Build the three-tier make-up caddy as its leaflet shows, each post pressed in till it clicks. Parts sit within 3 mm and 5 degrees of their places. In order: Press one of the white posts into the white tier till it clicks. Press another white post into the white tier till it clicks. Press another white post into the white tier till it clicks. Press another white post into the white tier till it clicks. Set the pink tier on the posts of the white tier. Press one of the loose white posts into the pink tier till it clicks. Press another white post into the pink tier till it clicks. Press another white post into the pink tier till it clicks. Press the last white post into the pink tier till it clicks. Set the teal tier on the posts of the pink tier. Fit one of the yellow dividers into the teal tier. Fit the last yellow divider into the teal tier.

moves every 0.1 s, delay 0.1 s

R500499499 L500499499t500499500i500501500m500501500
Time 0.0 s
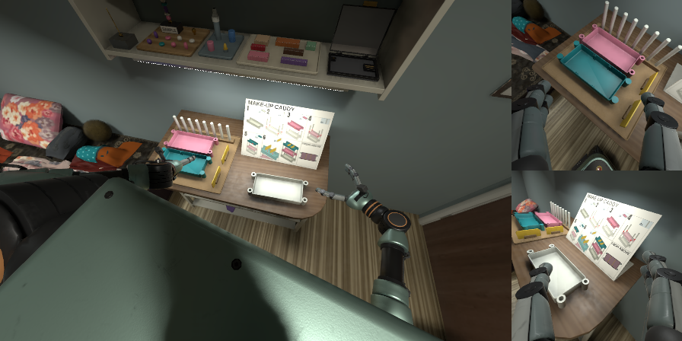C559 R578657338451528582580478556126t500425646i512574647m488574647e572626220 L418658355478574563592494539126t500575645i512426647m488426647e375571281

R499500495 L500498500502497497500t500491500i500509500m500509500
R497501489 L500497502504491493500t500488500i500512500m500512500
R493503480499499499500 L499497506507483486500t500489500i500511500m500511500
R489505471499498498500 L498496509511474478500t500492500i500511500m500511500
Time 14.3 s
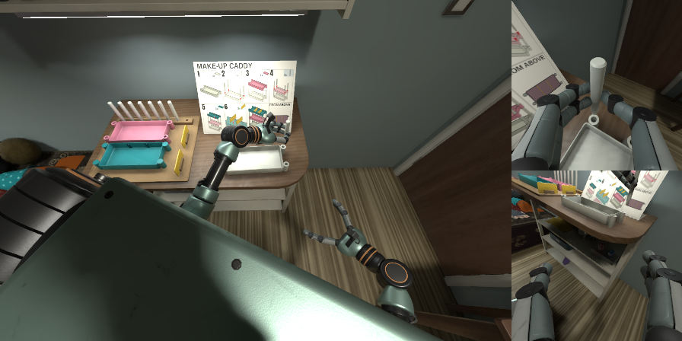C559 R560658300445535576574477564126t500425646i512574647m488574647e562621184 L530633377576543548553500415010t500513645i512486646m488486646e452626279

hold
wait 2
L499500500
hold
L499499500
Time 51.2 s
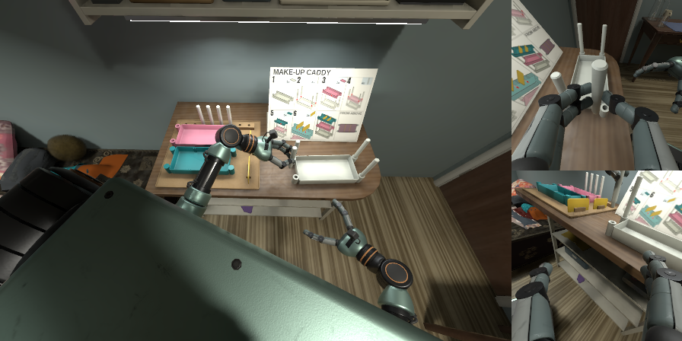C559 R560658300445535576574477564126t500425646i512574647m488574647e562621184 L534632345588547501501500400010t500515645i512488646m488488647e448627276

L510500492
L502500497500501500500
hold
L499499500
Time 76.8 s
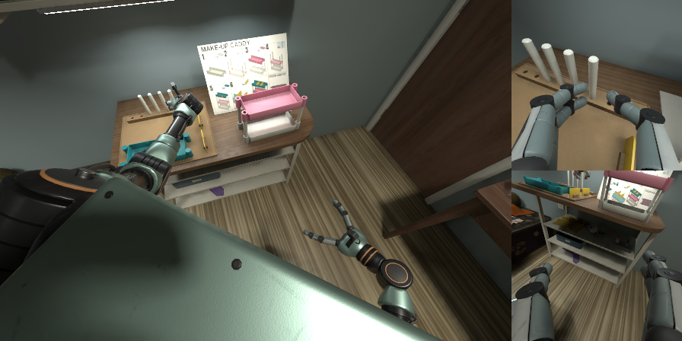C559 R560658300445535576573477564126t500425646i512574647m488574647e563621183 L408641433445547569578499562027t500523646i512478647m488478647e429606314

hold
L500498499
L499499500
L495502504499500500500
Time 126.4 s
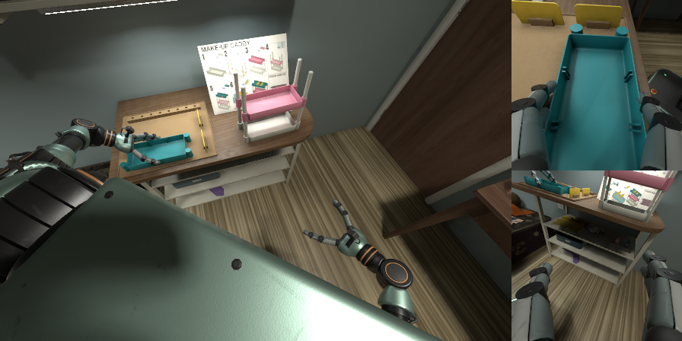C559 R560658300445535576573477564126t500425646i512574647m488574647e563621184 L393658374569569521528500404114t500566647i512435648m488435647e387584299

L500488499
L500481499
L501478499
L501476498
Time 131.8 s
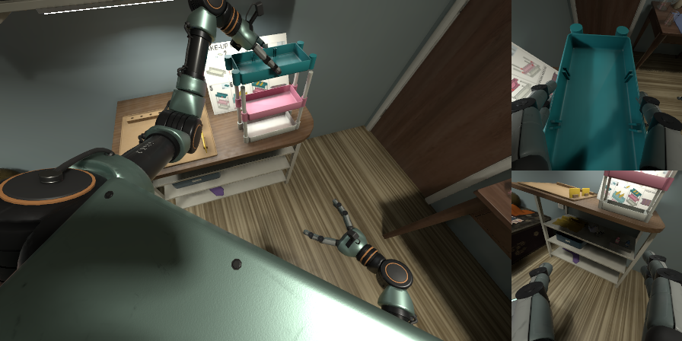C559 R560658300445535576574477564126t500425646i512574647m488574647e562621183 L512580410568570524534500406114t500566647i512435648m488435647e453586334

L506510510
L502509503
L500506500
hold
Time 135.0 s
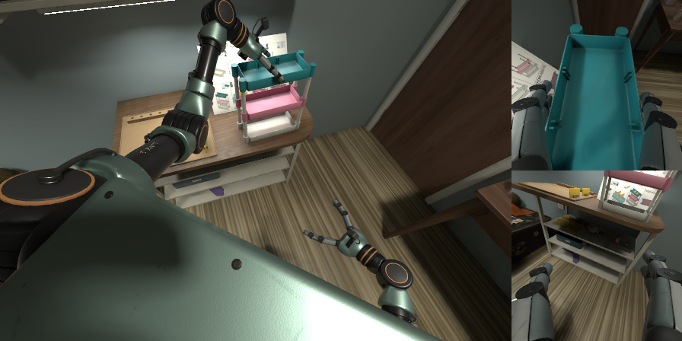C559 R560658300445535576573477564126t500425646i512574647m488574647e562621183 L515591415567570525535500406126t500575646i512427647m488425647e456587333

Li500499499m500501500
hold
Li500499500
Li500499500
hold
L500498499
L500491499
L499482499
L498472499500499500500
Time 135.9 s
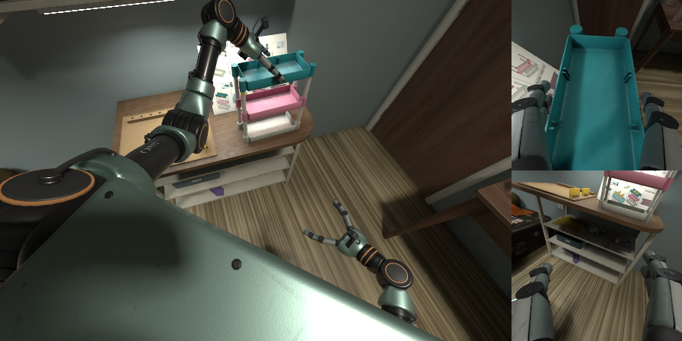C559 R560658300445535576573477564126t500425646i512574647m488574647e562621183 L515590415567570525535500406126t500575646i512426647m488426647e456586334

L494468501500497500500t500496500i500504500m500504500
L480473507500491501500t500488500i500512500m500512500
L464483512500485501500t500488500i500511500m500512500
L455493515501482500500t500490499i500510499m500511499
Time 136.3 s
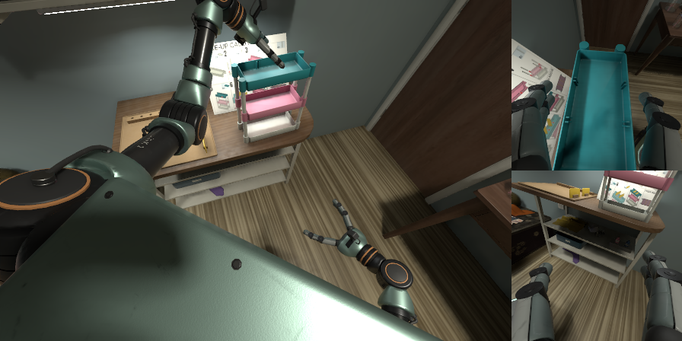C559 R560658300445535576574477564126t500425646i512574647m488574647e562621183 L512579417565571529540501408121t500569646i512431647m488431647e455581336

L453500515501481500500t500493500i500510500m500511500
L454505514500481501500t500495500i500511500m500511500
L455508513500481501500t500495500i500512500m500512500
L454511513500481501500t500494500i500511500m500511500
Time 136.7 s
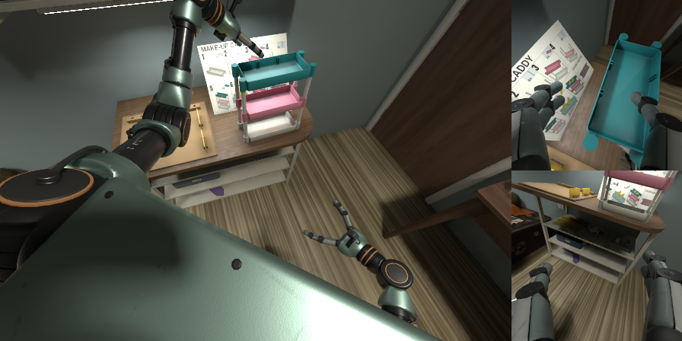C559 R560658300445535576573477564126t500425646i512574647m488574647e563621183 L493578424554571545563501422095t500558646i512445647m488446647e445583335

L455514511501481501500t500493500i500511500m500512500
L456518509501481501500t500492500i500512500m500512500
L456522508500481501500t500491500i500512500m500512500
L458525506500481501500t500491500i500512500m500512500
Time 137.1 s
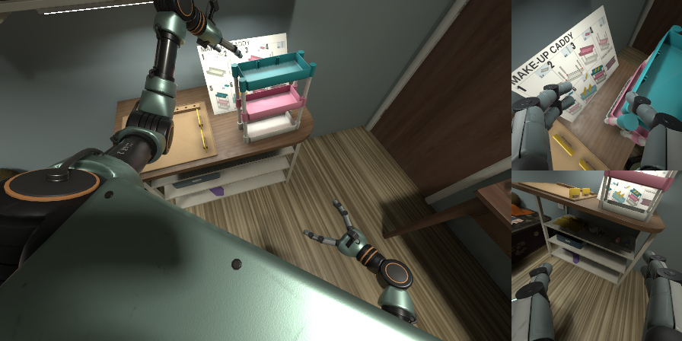C559 R560658300445535576573477564126t500425646i512574647m488574647e563621183 L473584429539571559582503443074t500550646i512459647m488460647e433587331

L460529504500480501500t500491500i500512500m500512500
L463532502500481501500t500491500i500512500m500512500
L465536500500481502500t500488500i500513500m500513500
L469539497500481502500t500488500i500511500m500506500
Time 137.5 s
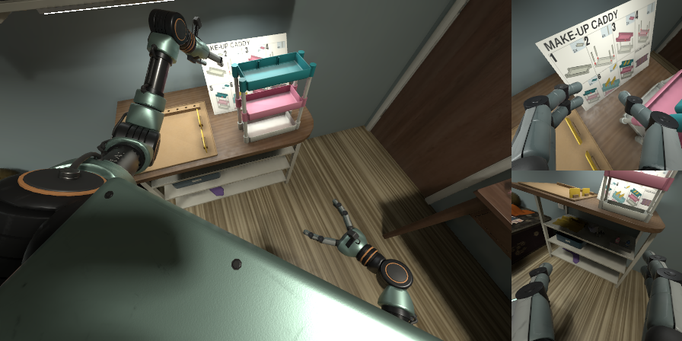C559 R560658300445535576573477564126t500425646i512574647m488574647e563621183 L455597432520572566595503468049t500539646i512473647m488474647e424592325

L471543494500480501500t500488500i500506500m500506500
L474544492500481501500t500487500i500504500
L477547490500481501500t500497499i500503499m500503499
L480547488500481501500t500488495i500510496m500511496
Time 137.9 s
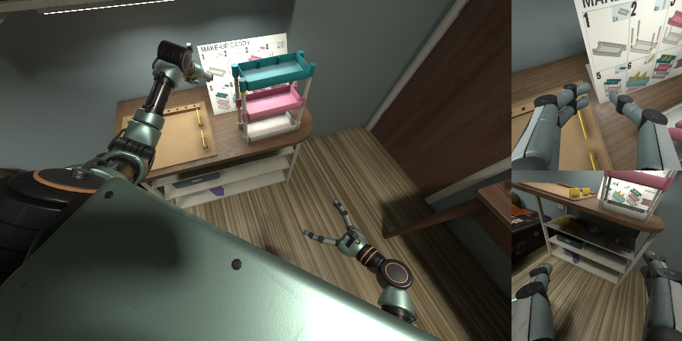C559 R560658300445535576573477564126t500425646i512574647m488574647e563621183 L443615430500572569600505495025t500525646i512483647m488483647e420598318

L483548486500481501500t500496500i500501500m500501500
L485547485500482501500t500490497i500506498m500506498
L487544485499483501500t500486495i500509496m500509496
L491532488500487501500t500501501i500498501m500498501
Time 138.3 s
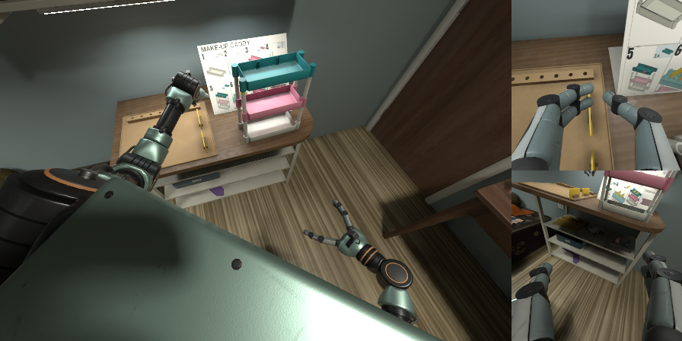C559 R560658300445535576573477564126t500425646i512574647m488574647e563621183 L434636425481572566597506522011t500516644i512488645m488488645e423606311

L495521491500491500500i500493503m500493503
L497510495t500508504
hold
Li500498500m500498500
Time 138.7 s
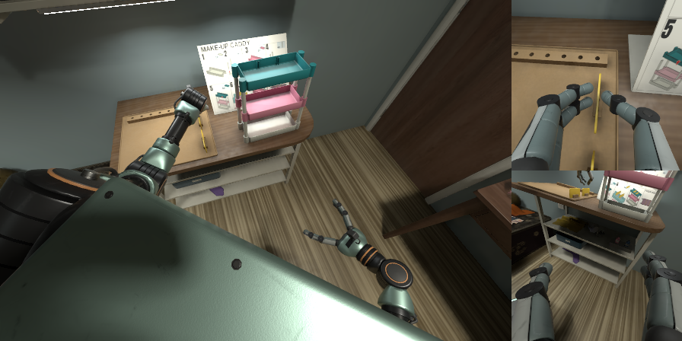C559 R560658300445535576573477564126t500425646i512574647m488574647e563621183 L431646422472573563593506535013t500516645i512486646m488486646e426609309

hold
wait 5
L501504500500499500500
L501510501
L501515500
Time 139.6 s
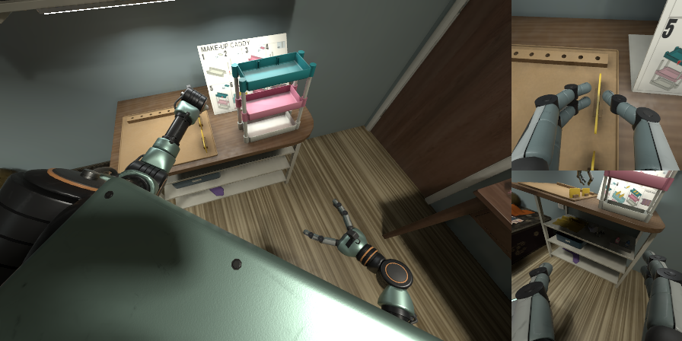C559 R560658300445535576573477564126t500425646i512574647m488574647e563621184 L431647422472573563593506535016t500517645i512484647m488484646e426609309

L500515500t500497500i500504500m500504500
L500515499t500496500i500505500m500505500
L501513499t500496500i500505500
L501507498t500496500i500505500m500505500
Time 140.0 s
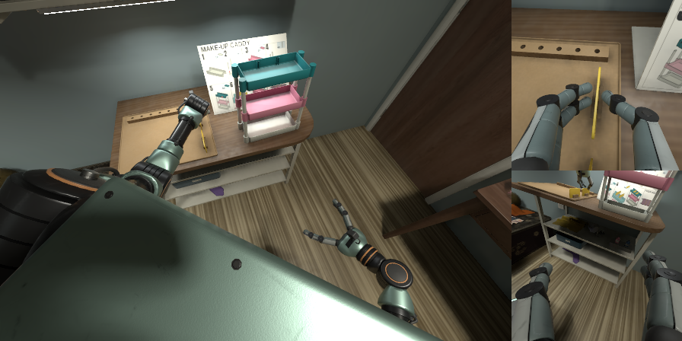C559 R560658300445535576573477564126t500425646i512574647m488574647e563621183 L431653422471573562593506536011t500515645i512487647m488487647e429610309

Lt500496500i500505500m500505500
Lt500496500i500505500m500505500
Lt500496500i500505500m500505500
Lt500497499i500503499m500503499
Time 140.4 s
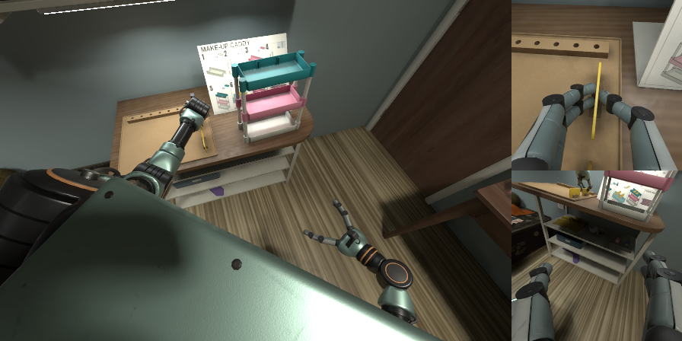C559 R560658300445535576573477564126t500425646i512574647m488574647e563621183 L432656422471573562593506536001t500510646i512492647m488492647e429611308

Lt500489495i500508496m500508496
Lt500482489i500514492m500514492
Lt500480489i500515492m500515492
L500497499t500480489i500515492m500516492
L500492499t500481490
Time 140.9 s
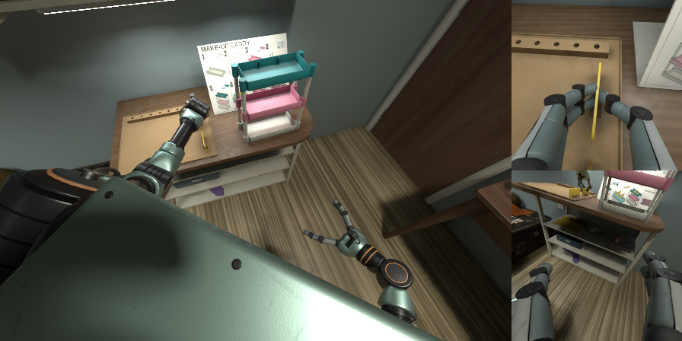C559 R560658300445535576573477564126t500425646i512574647m488574647e563621183 L432656422471573562593506536000t500508644i512494646m488493646e429611308

L500486499m500515493
L500482499
L501478500
L506470500
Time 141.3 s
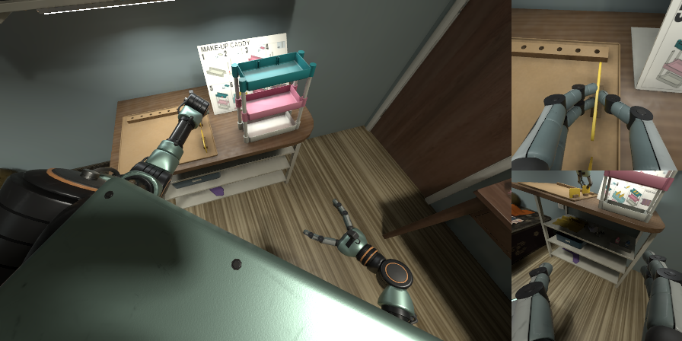C559 R560658300445535576573477564126t500425646i512574647m488574647e563621183 L432651422471573562593506536000t500508645i512494646m488493646e428610309

L512462500500499500500
L518455500
L523450499500499500500
L524449498499499500500
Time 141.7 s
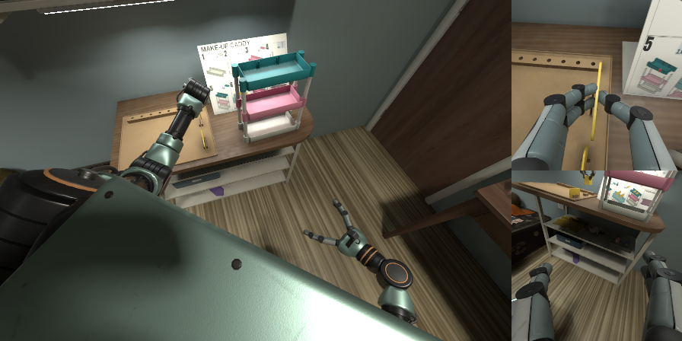C559 R560658300445535576573477564126t500425646i512574647m488574647e563621183 L436636423471573562593506536000t500508645i512494646m488493646e429608312

L524448498499498500500
L523448498
L523449497
L524448496500499500500
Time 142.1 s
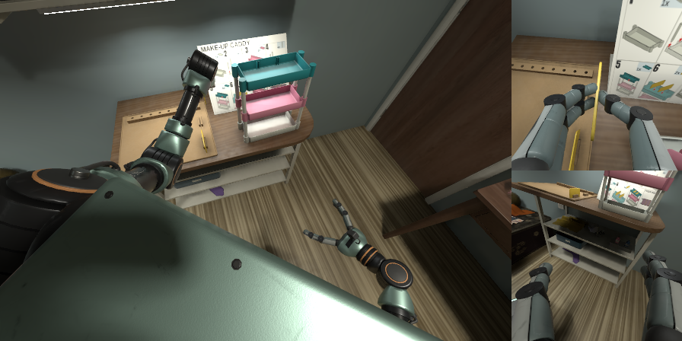C559 R560658300445535576573477564126t500425646i512574647m488574647e563621183 L446615422470573561592506538000t500508645i512494646m488493646e437605319

L524450496
L526449496500499500500
L527452496499499500500
L531452496
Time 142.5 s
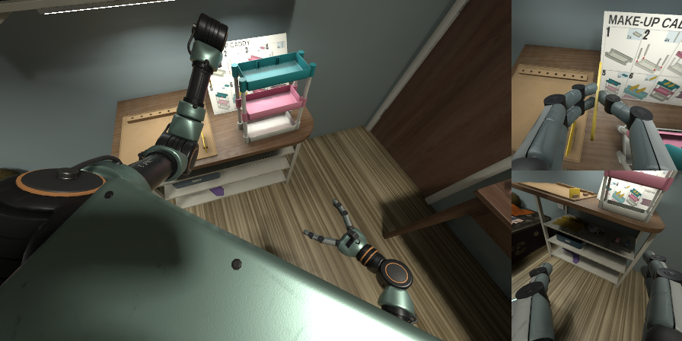C559 R560658300445535576573477564126t500425646i512574647m488574647e563621183 L456594421469573561592506539000t500508645i512494646m488493646e450598326

L534455496500499500500
L539460496500499500500
L544467497500499500500
L550475498
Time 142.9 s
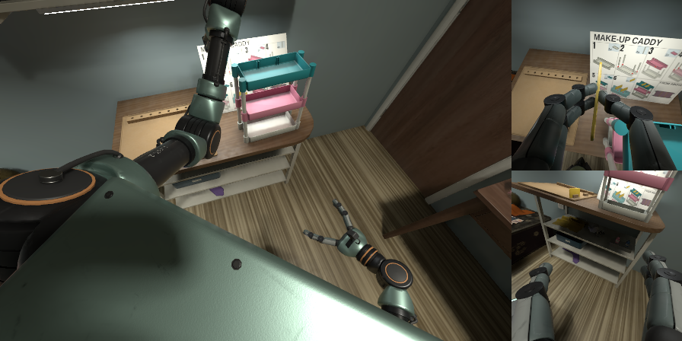C559 R560658300445535576574477564126t500425646i512574647m488574647e562621183 L470576420469574560591506540000t500508645i512494646m488493646e466587331

L553483499501499500500
L554491499
L555497498
L554502498
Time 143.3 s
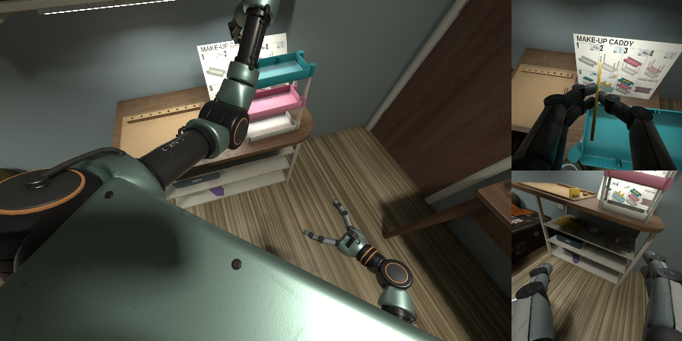C559 R560658300445535576574477564126t500425646i512574647m488574647e562621183 L492569420468574559591506542000t500508644i512494646m488493646e484576330

L554504498501501500500
L551506497
L548507496501501500500
L537505496501501500500
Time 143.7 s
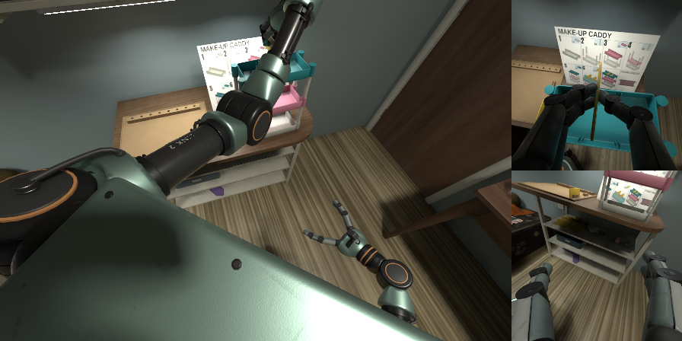C559 R560658300445535576574477564126t500425646i512574647m488574647e562621183 L515571420468573560591507541000t500508644i512494646m488493646e496567327

L523503497
L510501498
hold
L498499499500501499500
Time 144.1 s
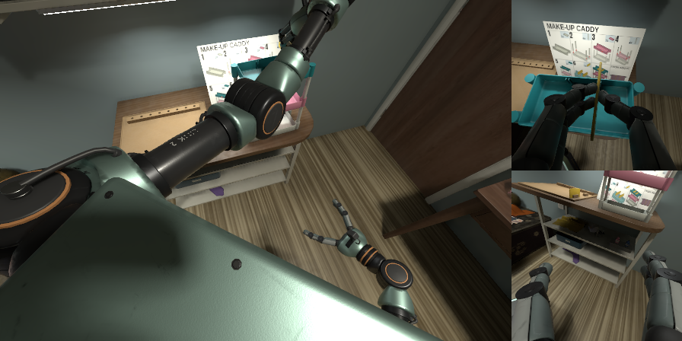C559 R559658300445535576574477564126t500425646i512574647m488574647e562621183 L526573419468573561591507541000t500508644i512494646m488493646e500560325

hold
hold
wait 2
L498500499
L497500499
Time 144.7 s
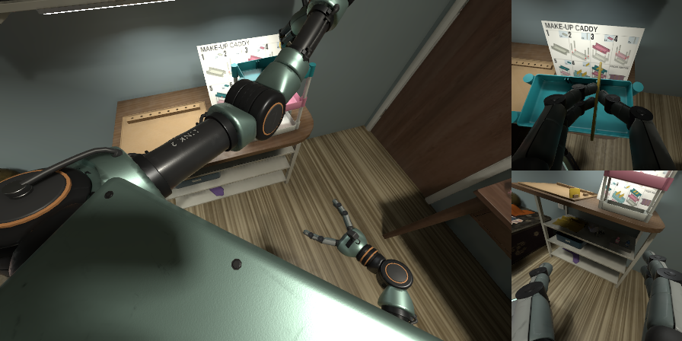C559 R560658300445535576573477564126t500425646i512574647m488574647e562621183 L527573419469573561591506540000t500508644i512494646m488493646e500561325

hold
hold
hold
L499504498500499499500
L498508498500498498500
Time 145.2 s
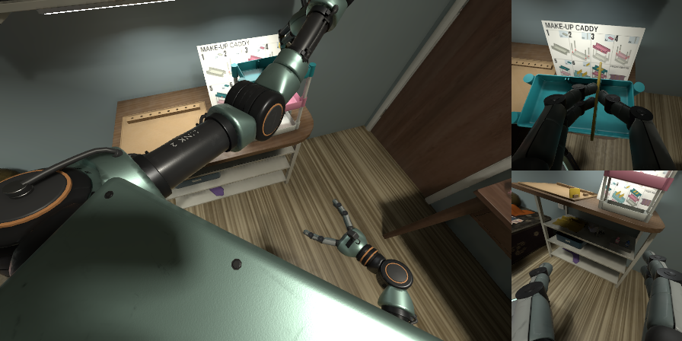C559 R560658300445535576573477564126t500425646i512574647m488574647e562621183 L526573419469573561591506540000t500508644i512494646m488493646e500562325

L498511497500498498500
L498511498
L499511498
L499507499
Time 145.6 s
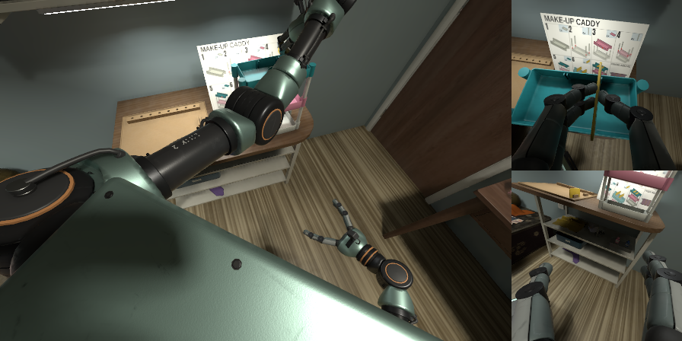C559 R560658300445535576573477564126t500425646i512574647m488574647e562621183 L526577418469574560591504542000t500508644i512494646m488493646e500565324

L499504498
hold
hold
hold
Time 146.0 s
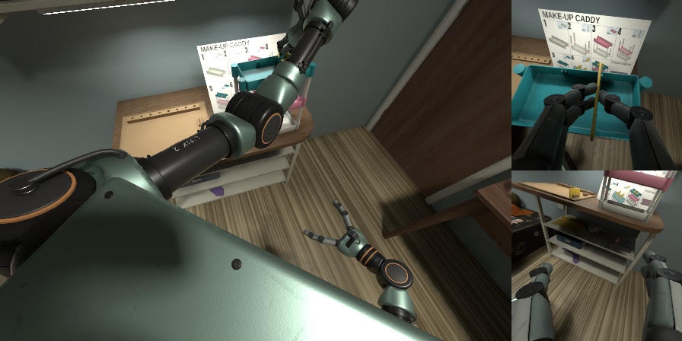C559 R560658300445535576573477564126t500425646i512574647m488574647e562621183 L526580418469574560591504542000t500508644i512494646m488493646e500567324

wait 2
L499499500
L498500500499501500500
L498501500
L498501500499500499500
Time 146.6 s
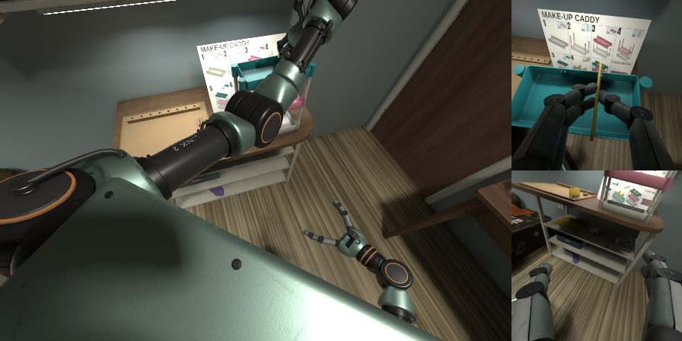C559 R559658300445535576574477564126t500425646i512574647m488574647e562621183 L526580418469574560591505541000t500508644i512494646m488493646e500566324

L499501499
L499502499500500500500
L499503498
L499503499
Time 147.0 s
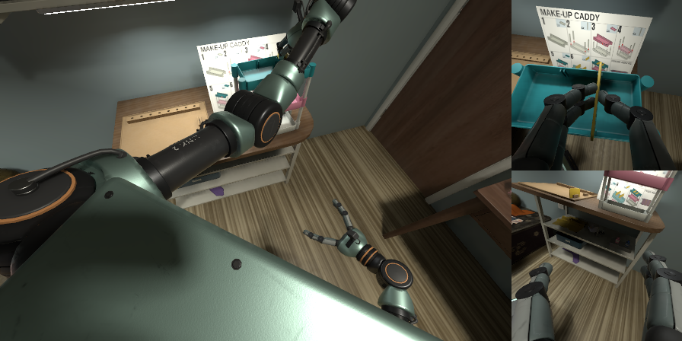C559 R560658300445535576573477564126t500425646i512574647m488574647e562621183 L526581418469574559591504541000t500508644i512494646m488493646e499566324

L499504499
L499505499
L499505499
L498498500i500514494m500516492
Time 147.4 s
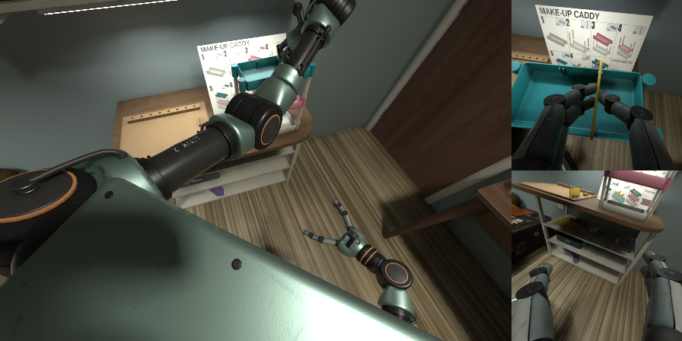C559 R560658300445535576573477564126t500425646i512574647m488574647e562621184 L526583418469574560591504541000t500508644i512494645m488493646e499567324

hold
hold
hold
hold
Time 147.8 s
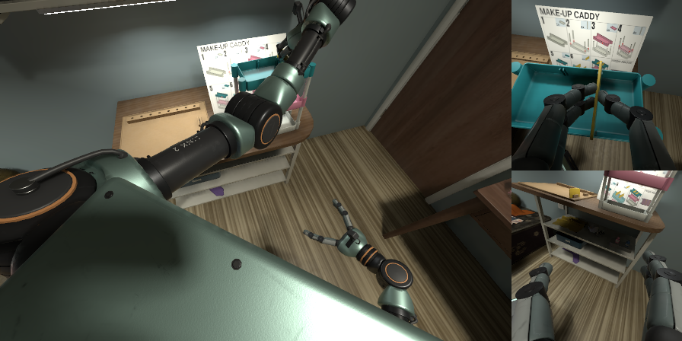C559 R560658300445535576573477564126t500425646i512574647m488574647e562621183 L526582419469574560591504541000t500508644i512494646m488493646e499567324

hold
L499497499
L499494499
L499492499
L498492499
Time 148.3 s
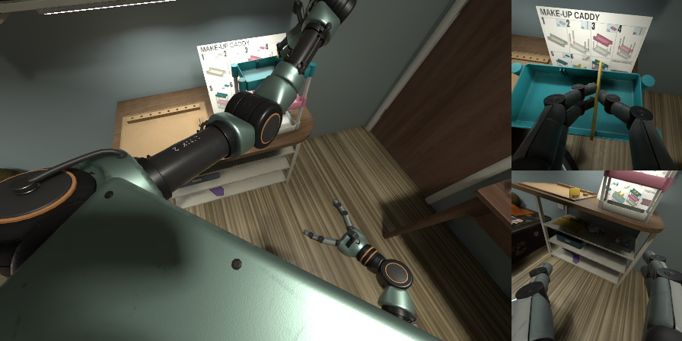C559 R560658300445535576574477564126t500425646i512574647m488574647e562621183 L526581418469574559591504541000t500508644i512493646m488493646e499567324

L498494499
hold
hold
hold
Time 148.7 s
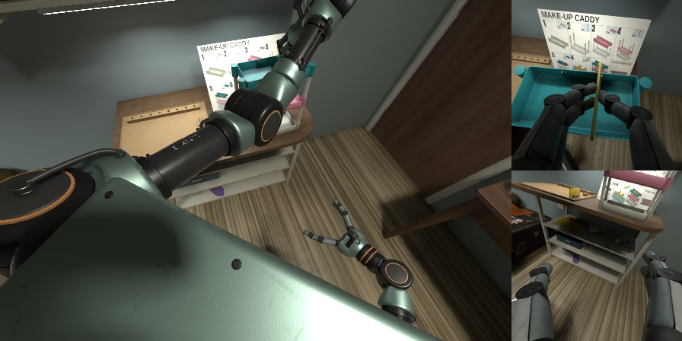C559 R560658300445535576574477564126t500425646i512574647m488574647e562621183 L526579418469574559591504541000t500508644i512493646m488493646e500565324

L499500499
L499501499
L499502498
L499502498
L499502498
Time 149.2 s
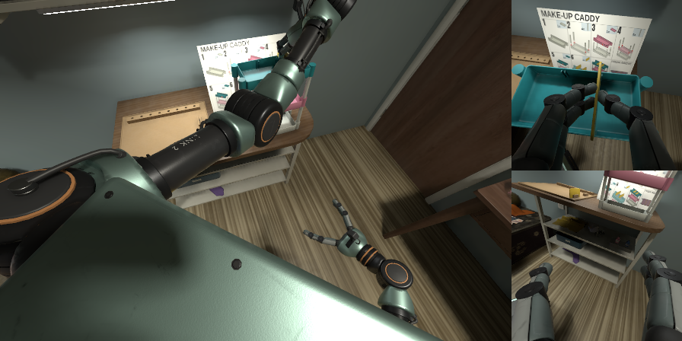C559 R560658300445535576573477564126t500425646i512574647m488574647e562621183 L526580418469574559591504541000t500508644i512493646m488493646e500566324

L499502499
L499503499
L498503499
L498503499i500516493
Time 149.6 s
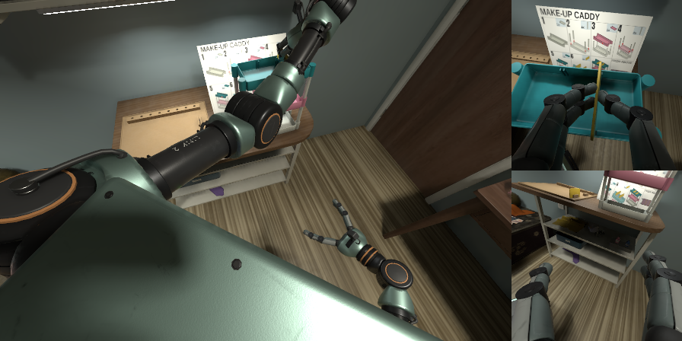C559 R560658300445535576573477564126t500425646i512574647m488574647e562621183 L526582418469574559591504541000t500508644i512493646m488493646e499567324

L499503499
L499504499
L499505499
L499505499
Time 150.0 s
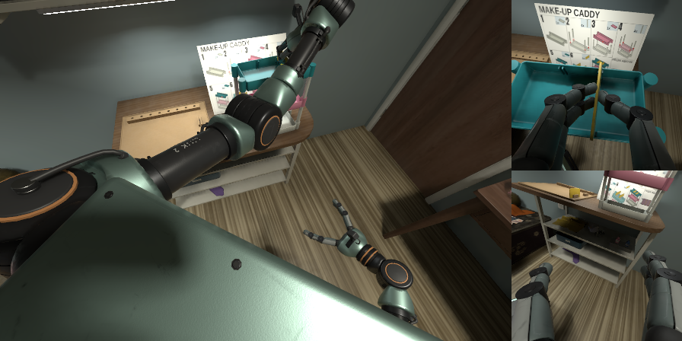C559 R560658300445535576573477564126t500425646i512574647m488574647e562621183 L526584418469574559591504541000t500508644i512494647m488493646e499568323

L499504499
L499504499
L499504499
L499504499
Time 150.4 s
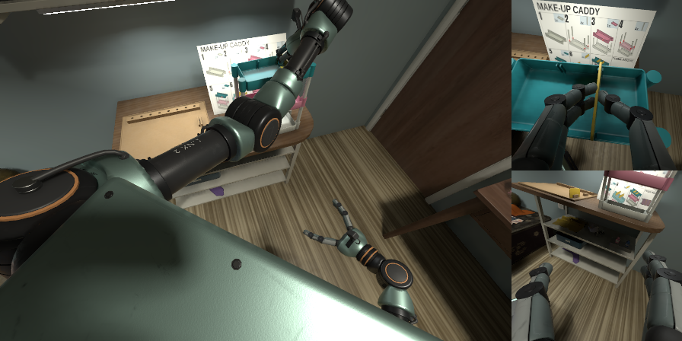C559 R560658300445535576573477564126t500425646i512574647m488574647e562621183 L526586418469574559591504541000t500508644i512494647m488493646e499569323

L499504499
L499504499
L499504499
hold
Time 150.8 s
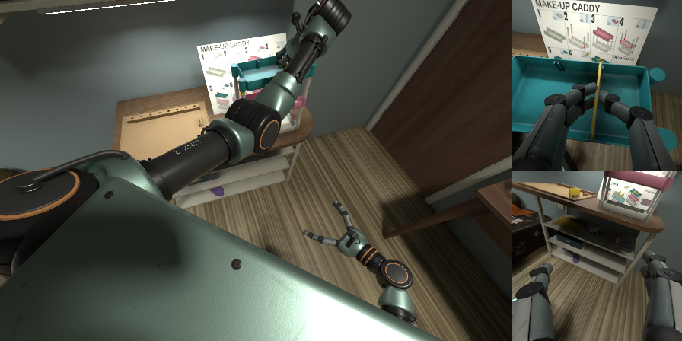C559 R560658300445535576573477564126t500425646i512574647m488574647e562621183 L526588418469574559591504541000t500508644i512494647m488493646e499570323

L499499499
hold
hold
hold
hold
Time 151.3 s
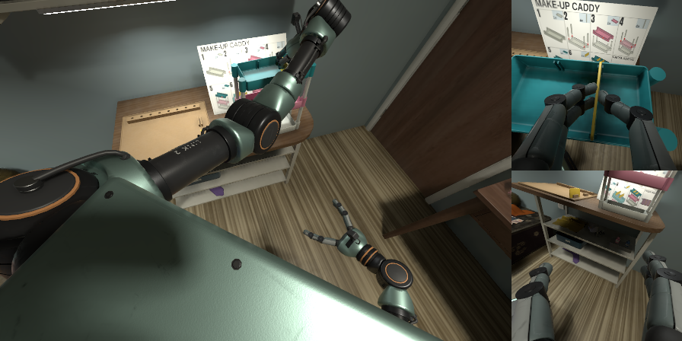C559 R560658300445535576574477564126t500425646i512574647m488574647e562621183 L526588418469574559591504541000t500508644i512494647m488493646e499570323

hold
L498499499t500485493i500513494m500513494
Lt500494498i500505498m500505498
Lt500501500i500499500m500499500
L499499499t500502500i500498500m500498500
Lt500503500i500497500m500497500
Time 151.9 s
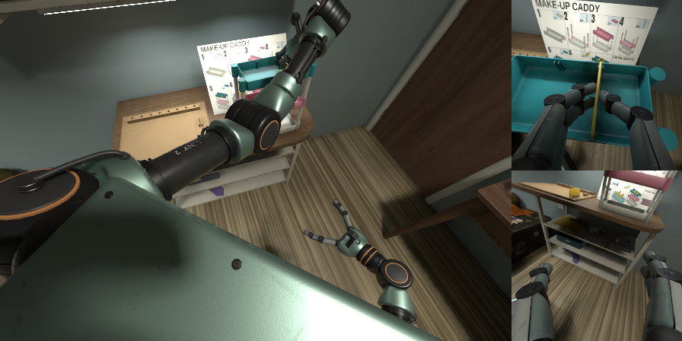C559 R560658300445535576574477564126t500425646i512574647m488574647e562621183 L526588418469574559591504541001t500510645i512492647m488492647e499571323

Lt500503500i500496500m500496500
Lt500505500i500493500m500494500
Lt500503500i500495500
Lt500502500
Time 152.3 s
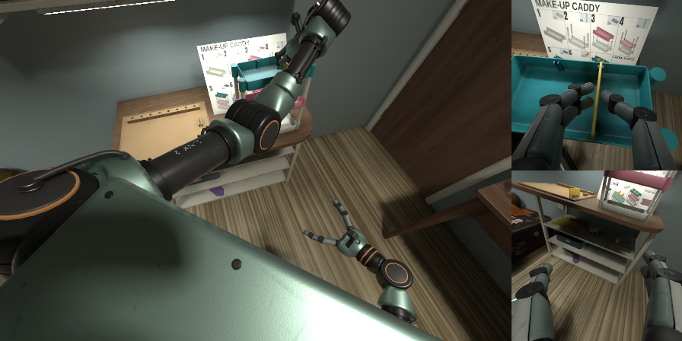C559 R560658300445535576574477564126t500425646i512574647m488574647e562621183 L526588418469574559591504541010t500514645i512487647m488487647e499571323

Lt500501500
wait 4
L499491499
L497483499t500501500i500499500m500499500
L491474499
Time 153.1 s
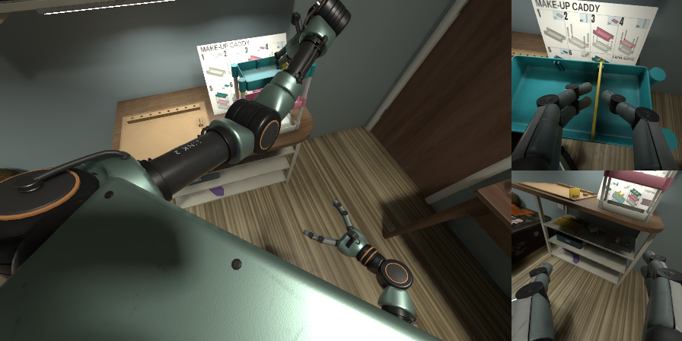C559 R560658300445535576573477564126t500425646i512574647m488574647e562621183 L526587418469574559591504541014t500516645i512485647m488485647e499570323

L481472499
L466476499501500500500
L451486498
L445493497501501501500
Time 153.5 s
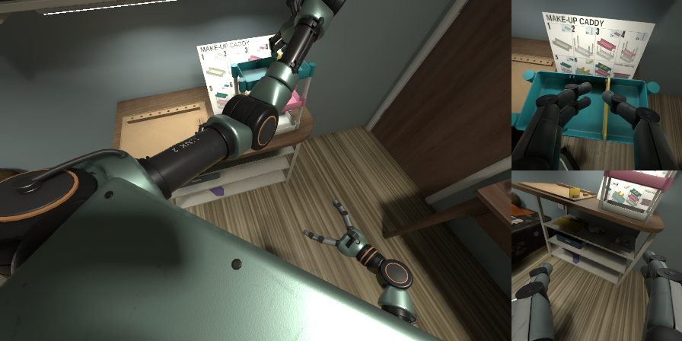C559 R559658300445535576574477564126t500425646i512574647m488574647e562621183 L518577418470574560591504541015t500517645i512485647m488484647e497571325

L443495495
L445498493
L446501491501501501500
L446506489
